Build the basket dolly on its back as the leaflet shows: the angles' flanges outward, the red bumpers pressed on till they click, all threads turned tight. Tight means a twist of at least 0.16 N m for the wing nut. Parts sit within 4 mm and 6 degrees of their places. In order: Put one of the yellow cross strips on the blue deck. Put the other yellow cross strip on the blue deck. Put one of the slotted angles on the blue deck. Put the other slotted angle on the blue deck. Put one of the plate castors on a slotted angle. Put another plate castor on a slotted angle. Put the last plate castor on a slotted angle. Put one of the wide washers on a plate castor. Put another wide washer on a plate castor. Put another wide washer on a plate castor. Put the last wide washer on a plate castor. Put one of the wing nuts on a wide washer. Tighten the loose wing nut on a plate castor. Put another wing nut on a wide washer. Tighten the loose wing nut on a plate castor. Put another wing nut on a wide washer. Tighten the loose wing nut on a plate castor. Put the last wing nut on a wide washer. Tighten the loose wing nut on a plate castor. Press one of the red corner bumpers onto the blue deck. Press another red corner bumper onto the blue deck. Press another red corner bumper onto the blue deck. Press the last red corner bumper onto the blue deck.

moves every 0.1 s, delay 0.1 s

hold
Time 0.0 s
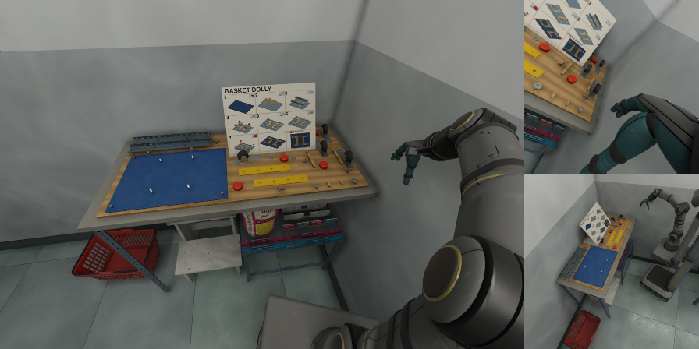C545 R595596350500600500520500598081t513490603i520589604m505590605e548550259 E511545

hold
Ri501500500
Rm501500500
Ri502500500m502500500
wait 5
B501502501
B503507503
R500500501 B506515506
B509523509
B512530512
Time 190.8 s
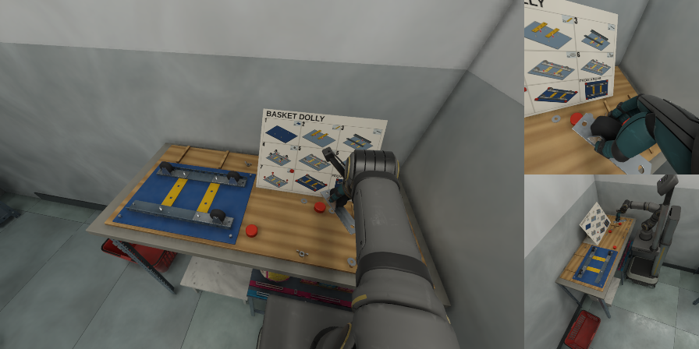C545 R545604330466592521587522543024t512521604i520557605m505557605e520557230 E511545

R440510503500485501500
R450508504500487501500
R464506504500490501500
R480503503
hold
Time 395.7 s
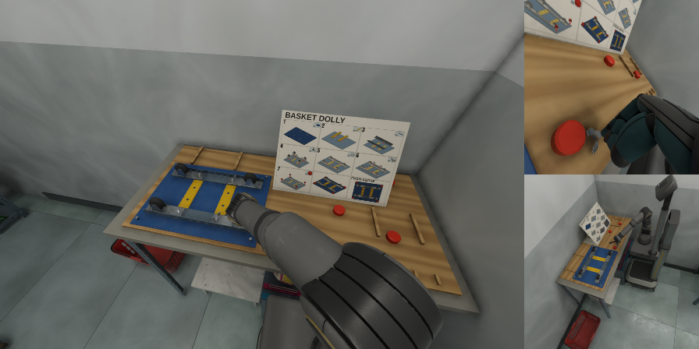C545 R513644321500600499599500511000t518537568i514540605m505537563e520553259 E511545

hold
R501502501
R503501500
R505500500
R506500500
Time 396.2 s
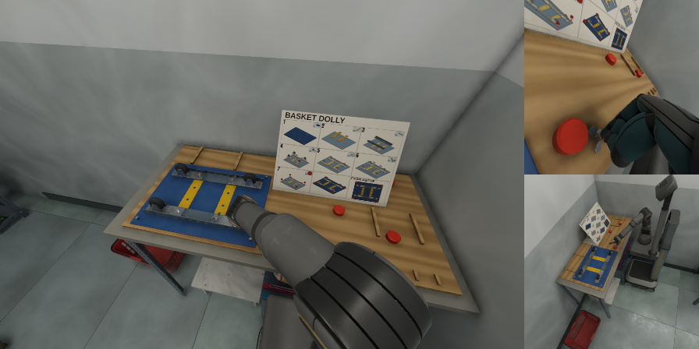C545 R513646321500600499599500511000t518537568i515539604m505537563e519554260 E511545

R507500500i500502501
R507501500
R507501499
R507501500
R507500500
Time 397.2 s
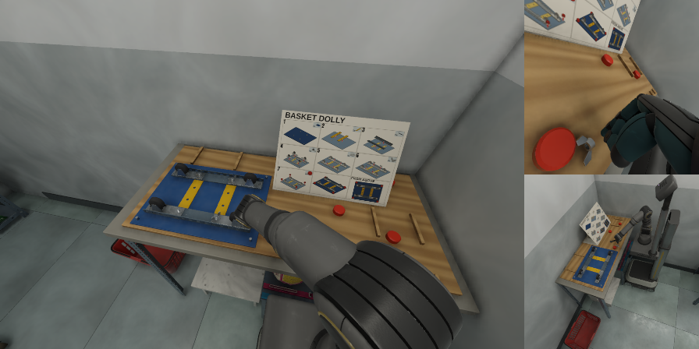C545 R518644321500600499599500511000t518537568i515540605m505537563e524552259 E511545

R500471501
R500479501
hold
R501497500
hold
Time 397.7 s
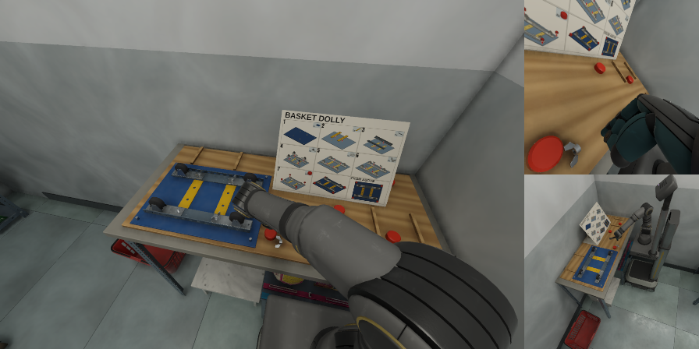C545 R518634321500600499599500511000t518537568i515540605m505537563e531550258 E511545

hold
R497509501
R493517502501500500500
R490524502e472507501
R490524502
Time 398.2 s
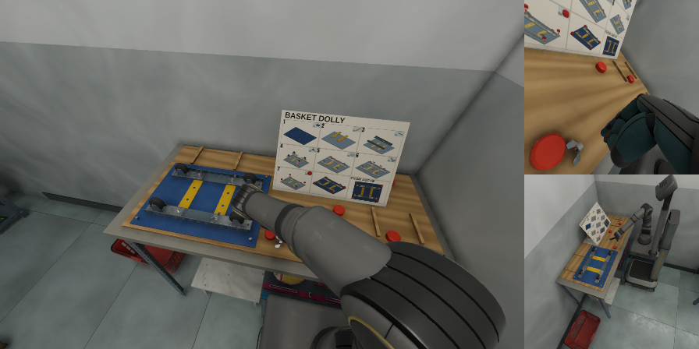C545 R516636321500600499599500511000t518537568i515540605m505537563e528551258 E511545

R492520502
R496515501
R499511501
R500509500
hold
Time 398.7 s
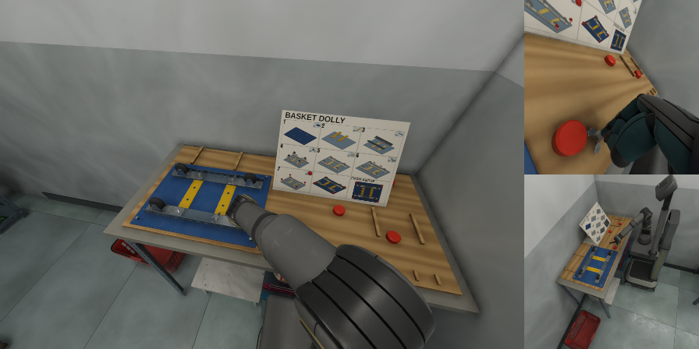C545 R513645322500600500599500511000t518537568i515540605m505537563e519554259 E511545

R501503500
R502503500
R504503500
R505502500
R506502500i499502501
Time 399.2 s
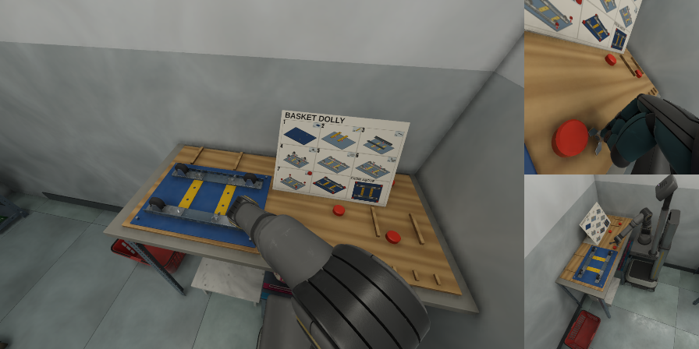C545 R513646322500600500599500511000t518537568i515538604m505537563e519554259 E511545

R507502500
R506502499i499504501
R506502499i499503501
R506502500
R506502500i499502501
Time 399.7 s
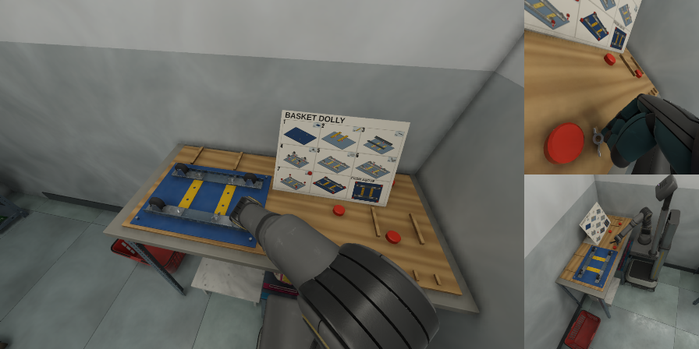C545 R516646321500600500599500511000t518537568i514541605m505537563e520554259 E511545

R505501500i499500500
R504500500i500498500
R503500500
hold
Ri500499500
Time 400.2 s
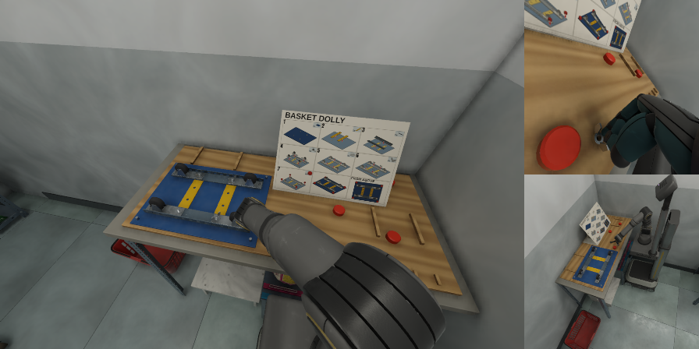C545 R518647321500600500599500511000t518537568i514541605m505537563e521553259 E511545

hold
R501498500
R501493500
R501486501
R501480501
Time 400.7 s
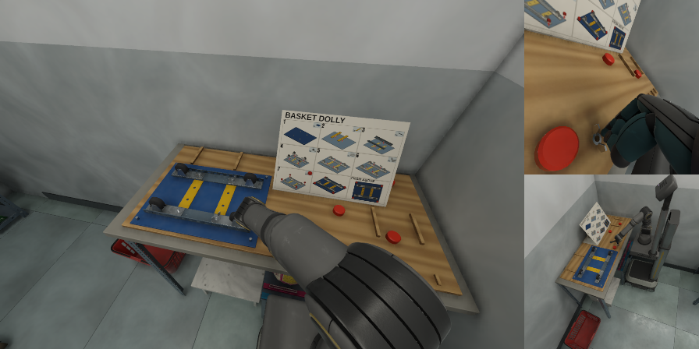C545 R518645321500600500599500511000t518537568i514540605m505537563e522553259 E511545

R501478500
R501484500
hold
hold
hold
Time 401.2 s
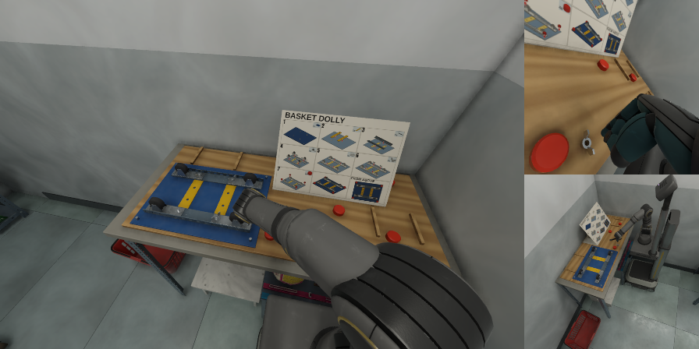C545 R518639321500600500599500511000t518537568i514540605m505537563e527551258 E511545

hold
Rt500500502i500503501
Rt499499515i499514503
Rt497484532i498532503
Rt496464533i499540499
Rt496456520
Rt497466505
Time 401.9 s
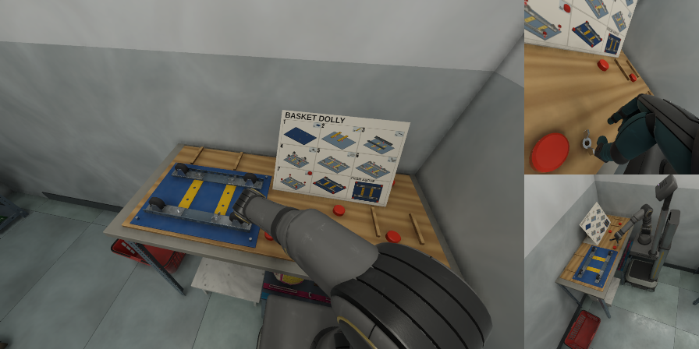C545 R518639321500600500599500511027t515515603i513573608m505537563e527551258 E511545

Rt499485500i500513497
Rt500494499
Rt500497500
hold
R502499508500498500500t500508500i500494500
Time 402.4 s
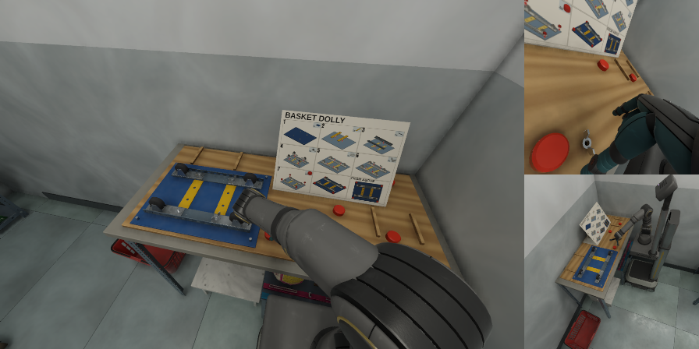C545 R518639321500600500599500511059t513490603i513587605m505537563e527551258 E511545

R505497522500494500500t500512496i500488493
R509494540500489500500t500513491i500488491
R512490556500484500500t500513487i500489487
R514486566500478500500t500511490i500490492
R516482572501473500500t500509495i500490496
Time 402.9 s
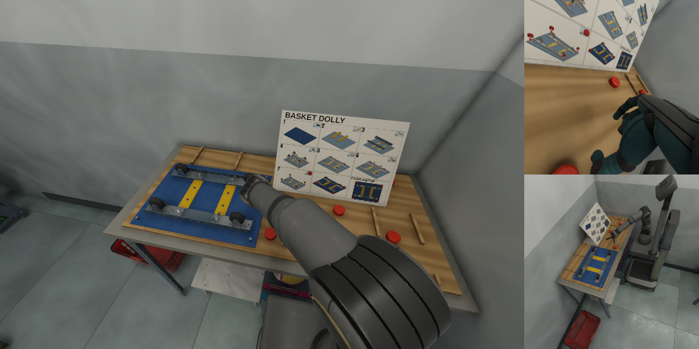C545 R520636336500600500597500525033t513508594i513570594m505537563e523553261 E511545

R516478570501466500500t501510498i501491499
R515475565501459500500t501506499
R512473553501453500500t501503500i501495500
R508473537501450500500i501496500
R504474519501449501500
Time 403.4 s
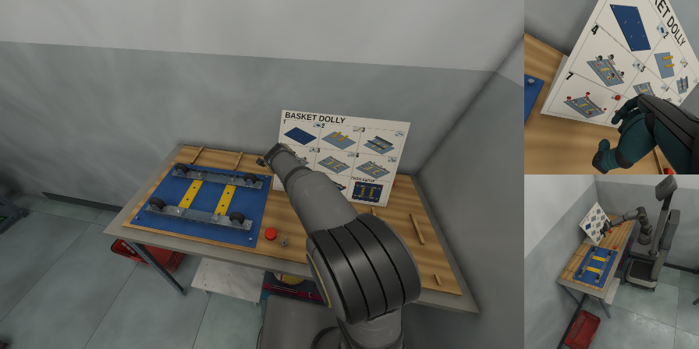C545 R526627364500600499566501575017t514518591i514559592m505537563e523555269 E511545

R500476504501449501500t500503500i500499500
R497480490501449501500t500502499
R495484478501449500500t500502499i500497499m500500499
R493488467501449500500t500501500i499500500
R490492459501449500500t500501500i500499500
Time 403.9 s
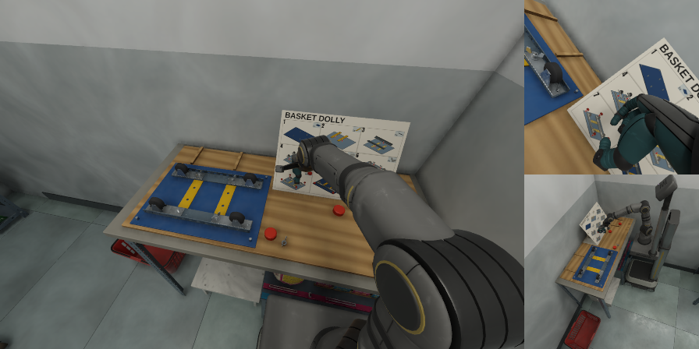C545 R525618362500600500494500600013t514520590i515556591m505537562e538550263 E511545

R488499451500448501500t500502500i500501500
R486505445500448501500t500501500m500500501e525500476
R485515441499448501500e525501480
R485526438499449500500
R486539443499453500500
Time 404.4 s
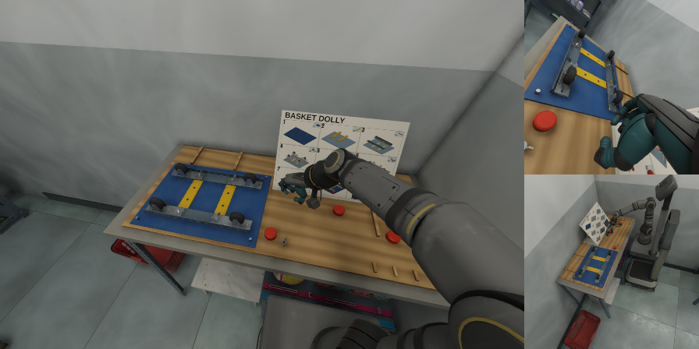C545 R519620339500600501425499566012t514522591i514556591m505536563e550549251 E511545

R488551452499458500500
R492554466498468500500
R496548482499480500500
R499534493499490500500
R501518498500496500500
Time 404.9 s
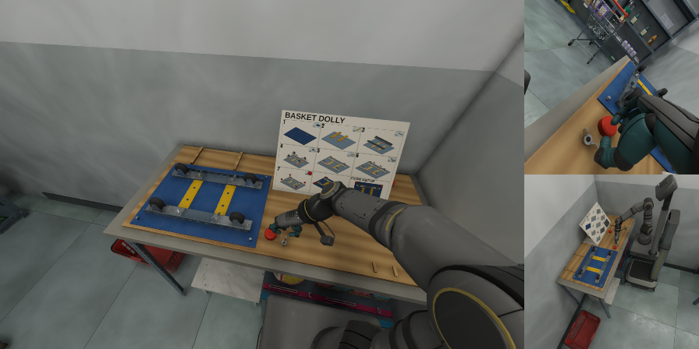C545 R515641323500600500402500520012t514522591i514557591m505536563e548549255 E511545

hold
R501501500
hold
hold
R500509500500498500500
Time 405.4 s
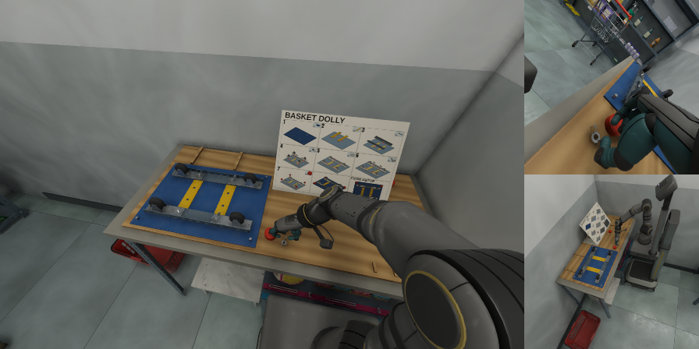C545 R515644322500600500402500518012t514522591i514557591m505536563e543549258 E511545

R500518499500496500500
R500521500
R501517500
R501510500
hold
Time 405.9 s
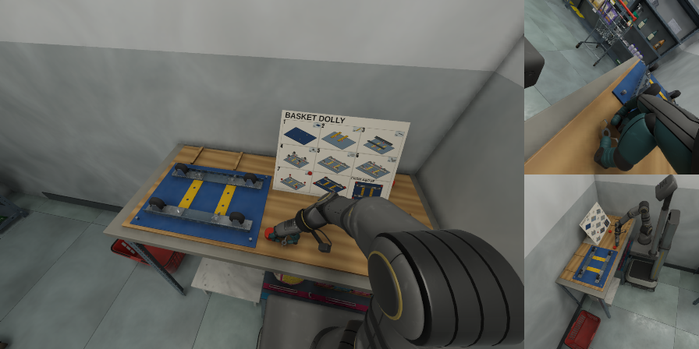C545 R515651322500600500401500515012t514522591i514557591m505536563e537550264 E511545

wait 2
Rt500503500i500497500
Rt500505500i500495500
hold
Ri500495500
Rt500502500i500495500
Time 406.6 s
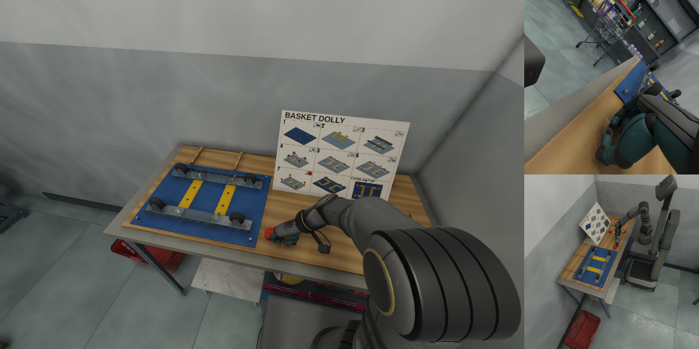C545 R515651322500600500401500515007t514526591i515553592m505536563e536551264 E511545

Ri500495500
Rt500498499i500499499
Rt501501498i501498498m500500499
Rt501503498i501497498m500500497
Ri501496499
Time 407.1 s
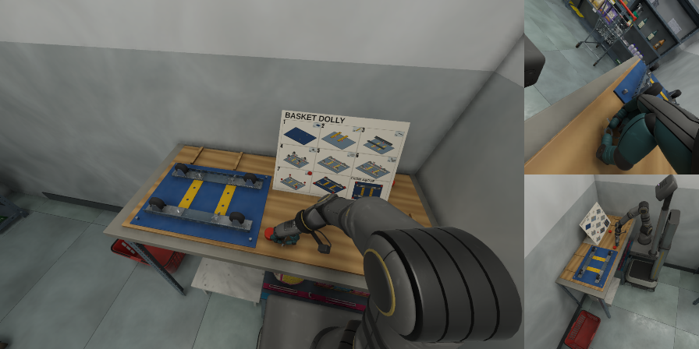C545 R515651322500600500401500515005t514526590i515549591m505536562e536551264 E511545

Rt500504499i500495498m500500497
Rt500505499m500500497
Rt500506498i501495498
Rm500500497
R501499501
